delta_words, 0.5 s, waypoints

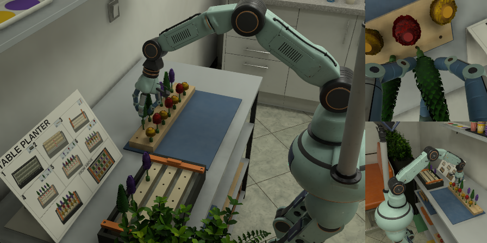R -151 855 1253, -23 97 -12, -91 -25 -32, 30, tips 0 -25 146, 19 11 146, -19 11 147. Base. Camera 981, 0 59 81, 100 0 0

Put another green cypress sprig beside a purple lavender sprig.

R right 10 up 80 near 50 cw 17 tipright 2 close 14t500508497i490494495m511494495 B500500500
